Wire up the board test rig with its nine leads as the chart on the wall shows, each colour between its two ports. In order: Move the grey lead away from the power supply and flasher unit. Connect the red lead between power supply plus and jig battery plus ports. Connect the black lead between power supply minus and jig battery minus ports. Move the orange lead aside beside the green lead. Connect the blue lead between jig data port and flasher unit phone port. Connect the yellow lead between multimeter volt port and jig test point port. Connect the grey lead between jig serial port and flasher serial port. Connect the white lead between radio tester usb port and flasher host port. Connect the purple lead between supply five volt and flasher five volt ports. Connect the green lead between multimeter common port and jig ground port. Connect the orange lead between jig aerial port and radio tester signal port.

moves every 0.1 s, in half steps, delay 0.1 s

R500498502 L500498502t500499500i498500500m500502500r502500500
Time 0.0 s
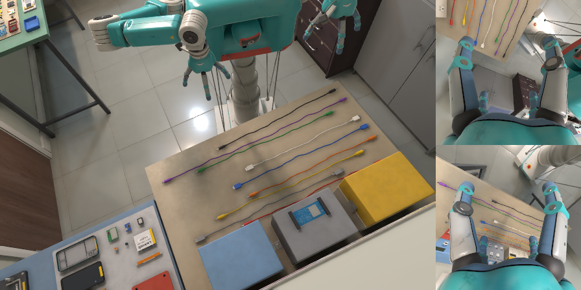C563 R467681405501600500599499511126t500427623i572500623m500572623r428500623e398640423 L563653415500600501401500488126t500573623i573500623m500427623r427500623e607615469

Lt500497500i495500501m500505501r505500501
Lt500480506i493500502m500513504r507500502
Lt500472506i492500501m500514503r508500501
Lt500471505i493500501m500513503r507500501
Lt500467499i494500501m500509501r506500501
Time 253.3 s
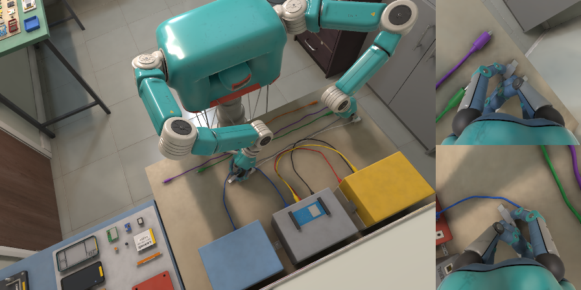C563 R484748343455582464564558551000t500524580i514500623m500495597r486500623e450667343 L601750407551582527572442538000t500476580i514500623m500505597r486500623e617665433

R500508502 L498508500r501500500
R500506502r501500500 L500506500
Ri499500500 L500506500
Li499500500r502500500
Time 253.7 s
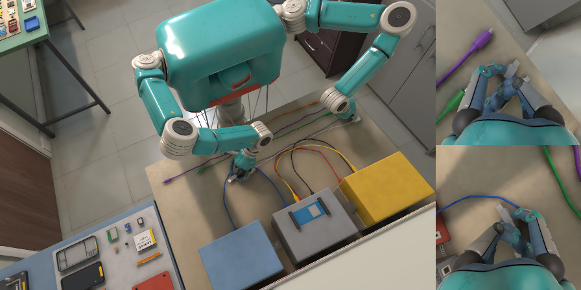C563 R484750343455582464564558550000t500524580i514500623m500495597r486500623e450668343 L601751407551581527572442538000t500476580i514500623m500505597r487500623e617666433

Li498500500
Ri498500501r502500501
L500506502i492500499r509500498
Li485500492r515500491
hold
Li488500493r513500492
Lr512500493
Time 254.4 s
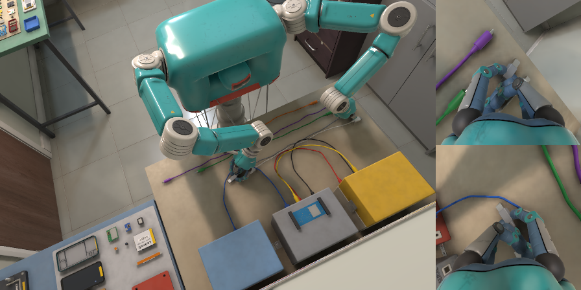C563 R484749344455582464564558550000t500524580i513500624m500495597r487500624e451668343 L600751408551581527572442538000t500476580i513500623m500505597r489500622e617666433

Li489499495r511500494
Li489499495
Li489499495
Li490499495
Li490499495
Li490499496
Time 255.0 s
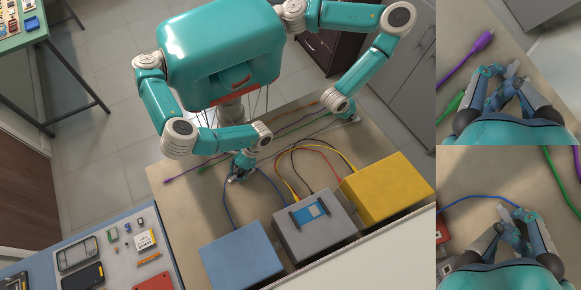C563 R484749344455582464564558550000t500524580i513500624m500495597r487500624e451668343 L601751408551581528572442538000t500476579i513500622m500505597r489500622e617666433

Li490499496
Li491499496
Li492500499r510500496
Li485500492r515500491
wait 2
Li486500492
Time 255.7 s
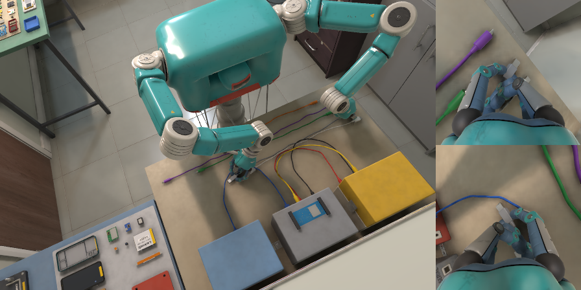C563 R484749344455582464564558550000t500524580i513500624m500495597r487500624e451668343 L601751408551581528572442538000t500476580i513500622m500505597r490500622e617666433

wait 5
Ri492500498r508500498
Ri484500491r516500491
Rr515500492 Li486500493
Ri486500492
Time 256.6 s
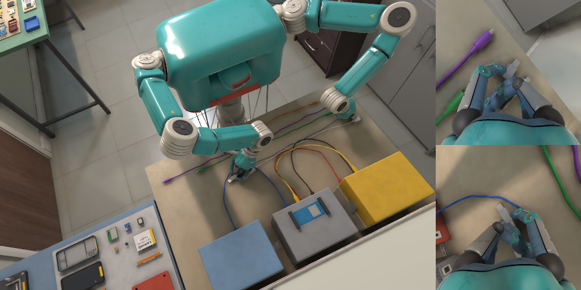C563 R484749344455582464564558550000t500524579i512500624m500495597r488500624e451668343 L601751408551581527572442538000t500476580i513500622m500505597r490500622e617666433

Ri487500493r513500493
hold
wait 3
Ri492500497r508500497
Ri485500491r515500491
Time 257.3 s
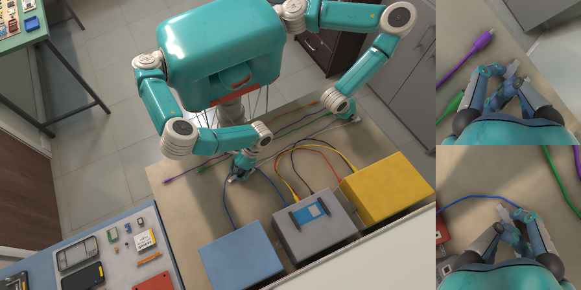C563 R484750343455582464564558550000t500524580i512500623m500495597r488500624e451668343 L601751408551581528572442538000t500476580i513500622m500505597r490500622e617666433

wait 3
Ri485500492
hold
Li487500493
hold
hold
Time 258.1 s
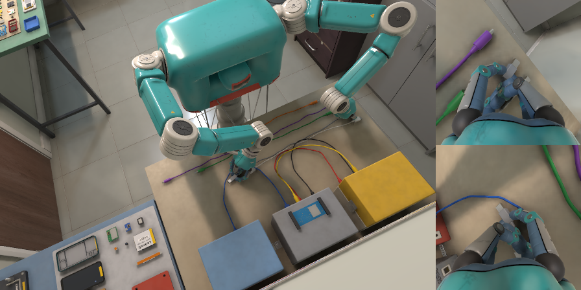C563 R484750343455582464564558550000t500524580i511500623m500495597r488500623e451668343 L601751408551581528572442538000t500476579i513500622m500505597r490500622e617666433

R500496502 L498496498
R500488502 L498486500r514500492
R500478500 L498476500
R502472502 L496474499i487500494
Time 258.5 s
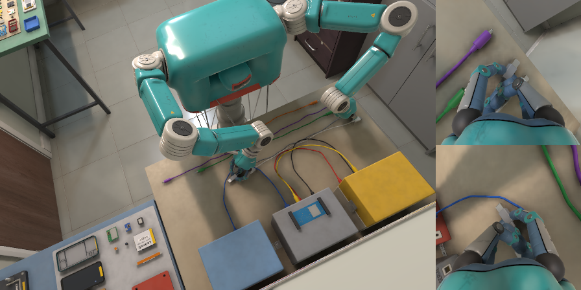C563 R484748343455582464564558551000t500524579i512500623m500495597r488500623e450668343 L601750407551582527572442538000t500476580i514500622m500505597r490500622e617666433

R501482504 L498482502
hold
hold
hold
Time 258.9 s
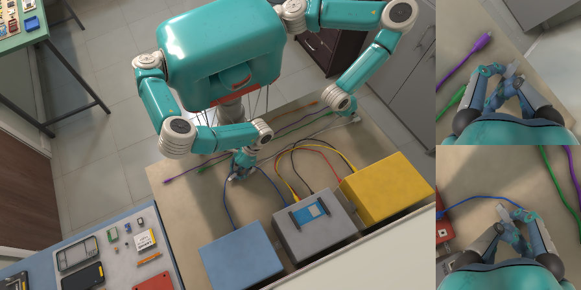C563 R484746344455582464564558551000t500524580i512500623m500495597r488500623e450665343 L600747407551582527572442538000t500476580i514500623m500505597r491500621e617664434

R490484499500494500500 L483478504500506500500
R481470495500490500500 L465460505500516500500
R475468492500486500500e474462496 L445460500498524500500
R473472490500482500500e470466496 L432466494500532500500
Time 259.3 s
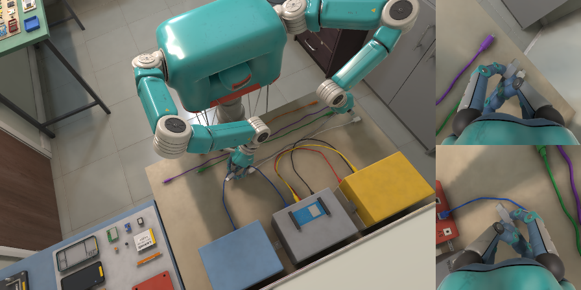C563 R482742343457582462561557554000t500524580i512500623m500495597r488500623e447663342 L595742407553582523575443532000t500476580i514500623m500505597r491500621e616662434

R473476490500480500500 L425472487500536500500
R473480490500478500500 L424478482500536500500
R473480490500478500500 L426480483500536500500
R475480490500480500500 L428480483500534500500
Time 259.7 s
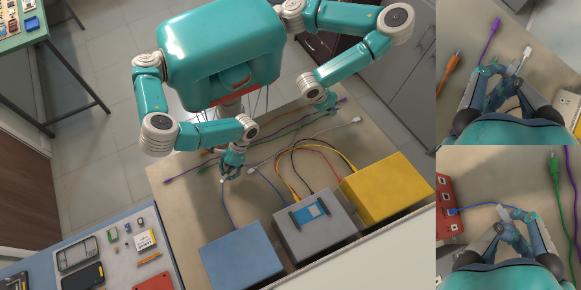C563 R476737340463582456552557563000t500524580i512500623m500495597r488500623e440656341 L579737403557582508581443511000t500476580i514500623m500505597r491500621e610659422

R475480490500480500500 L424480478500534500500
R474482488498478500500 L423480472500536500500e438482440
R474482488498474500500 L421480462500536500500e424460442
R474480488500470500500 L418478451500536500500e419462447
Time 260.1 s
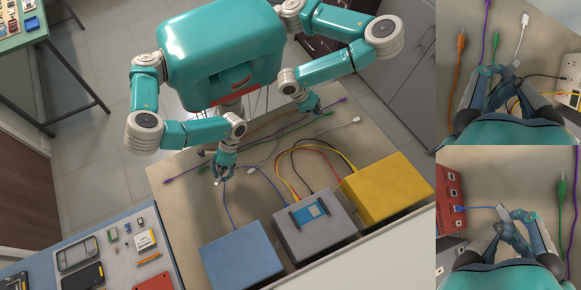C563 R471734337472582450541558571000t500524580i512500623m500495597r488500623e431652340 L563733397557582492581443488000t500476579i514500623m500505597r491500621e598657409

R472482484500468500500 L417478445500534500500
R472482484500468500500 L418478443500534502500
R474482486500468500500 L418478443500534500500
R474482486500468500500 L418478443500536500500
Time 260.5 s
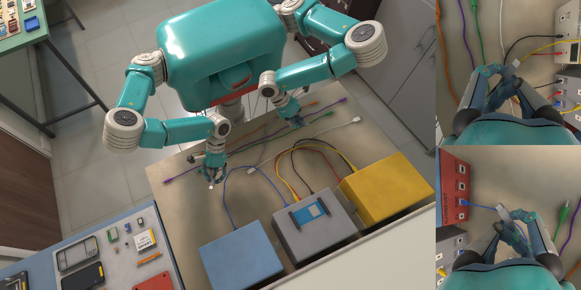C563 R465730333484582445522557579000t500524579i512500623m500495597r488500623e419647340 L544728384552582477575443468000t500476580i514500623m500505597r491500621e582651399

R472482484500468500500 L418478443500536500500
R472482484500468500500 L422478444500534500500
R474484482498468500500 L422480442500536502500
R479488479498468500500 L427486436498534502500
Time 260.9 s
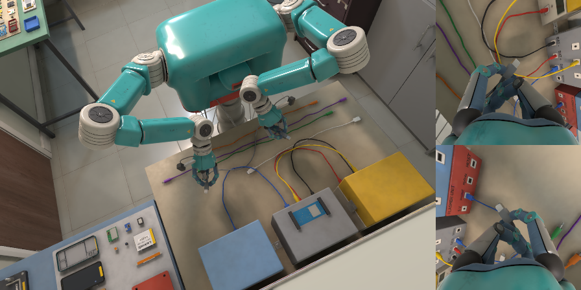C563 R460727329499582443502557582000t500524580i512500623m500495597r488500623e404644342 L526724370545582465564443448000t500476580i514500623m500505597r491500621e569650393

R493498469500470500500 L441500424498532500500
R502508458500472502500 L457514413500532500500
R509514453500474502500 L469522408500530502500
R513516451500476500500 L474526407500528502500
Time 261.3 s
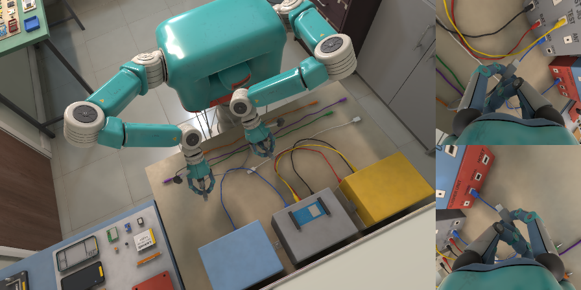C563 R459728321511582444483557580000t500524580i512500623m500495597r488500623e393645345 L514725352535582455549443434000t500476580i514500623m500505597r491500621e561652390

R513516451500476500500 L474526407500526500500
R514520449500478500500 L478528408498524500500
R519530440500484500500 L493538410500516502500
R524540435500492500500e538524479 L511548417502508502500
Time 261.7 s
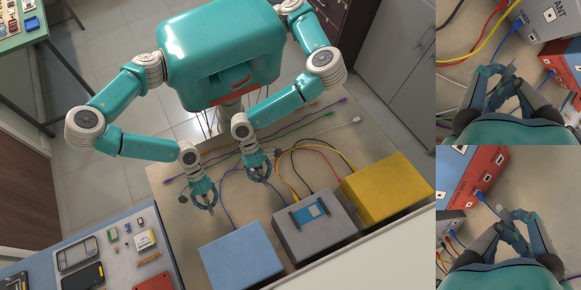C563 R463733310521582447470557576000t500524580i512500623m500495597r488500623e392648344 L509732331526582449536443426000t500476580i514500623m500505597r491500621e556660387

R525542439500496500500 L521546430500502500500
R522536451 L523538445500498500500
R515524466500500500500 L516528462500496500500
R511516477 L510520477
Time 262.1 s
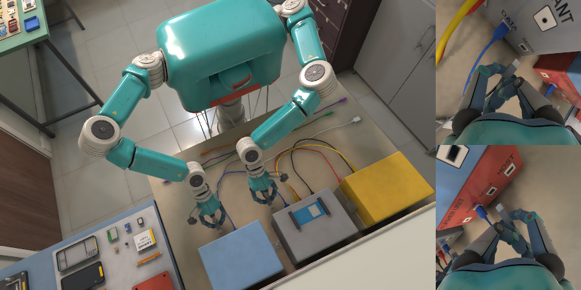C563 R468742297522582447467557576000t500524580i512500623m500495597r488500623e400654340 L513741316525583450536444425000t500476579i514500623m500505597r491500621e552671386

R506506489 L506508489
hold
hold
hold
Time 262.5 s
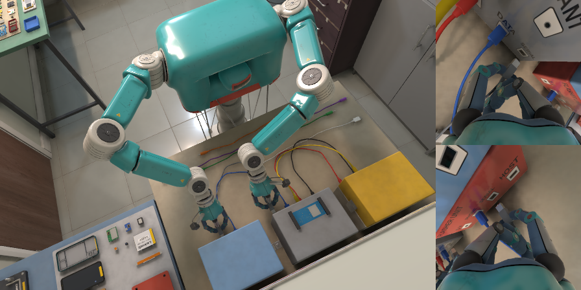C563 R469743294522582448468557576000t500524579i512500623m500495597r488500623e402656339 L514744313525583450536444425000t500476580i514500623m500505597r491500621e551674385

R501498496 L503496496
R501498492 L505496493
R503498490500498498500 L505498493
R504498488 L505498491500502500500
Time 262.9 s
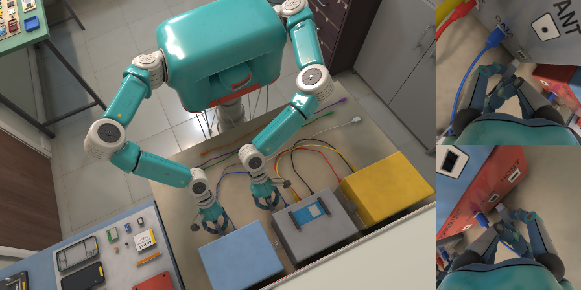C563 R469743293522582448467557575000t500524580i512500623m500495597r488500623e403656339 L515744312525583450536444426000t500476580i514500623m500505597r491500621e551674385

R501498490 L503498490
R503496490500498498500 L505496491498502502500
R503496492 L503496494
R501496494500500500500 L503496496
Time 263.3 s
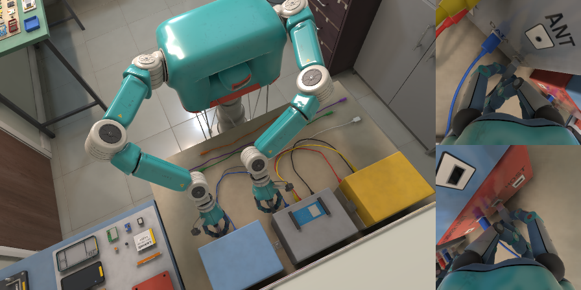C563 R470744290524582448467557575000t500524580i512500623m500495597r488500623e403657338 L516744310524582449535443425000t500476580i514500623m500505597r491500621e551675385

R501496496 L501498496
R503496496 L501498496
hold
hold
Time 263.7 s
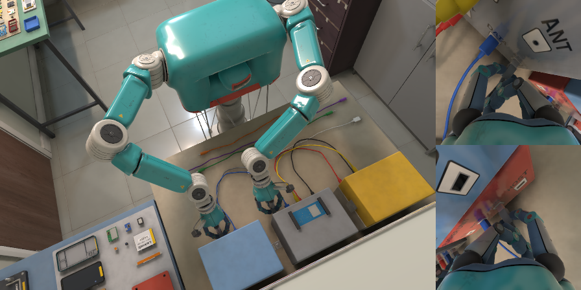C563 R471743289524582448467557575000t500524580i512500623m500495597r488500623e404657338 L516744309524583449535444425000t500476580i514500623m500505597r491500621e551676385

hold
R500498500
R500498498 L500498498
R502498498500504498500 L503498496501504496500
R502498498503508496500 L503498496503506494500
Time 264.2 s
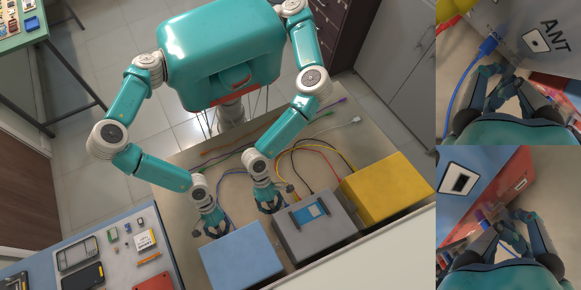C563 R471743289524582448468557575000t500524580i512500623m500495597r488500623e404657338 L516744309524582449535443425000t500476579i514500623m500505597r491500621e550676385

R500498498503498496500 L501498496503496496500
R499498496500488498500 L499498496500488500500
R501498496497498504500 L501498496497498506500
R504498499495510509500 L507498497495510509500
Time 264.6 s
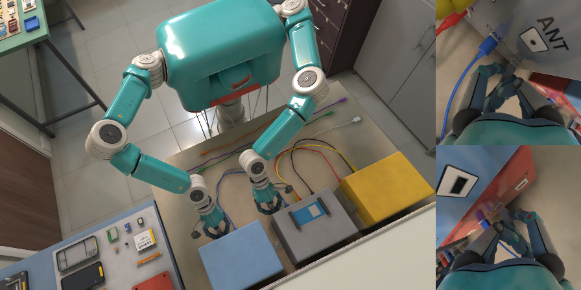C563 R471744289526582450467557576000t500524579i512500623m500495597r488500623e403657338 L516744308527583451536444425000t500476580i514500623m500505597r491500621e548676385

R505496497497502508500 L507498497495502507500
R499496496500490502500 L501498496498490502500
R497498495501498494500 L499498494503498494500
R503498496503510490500 L505498495503510490500
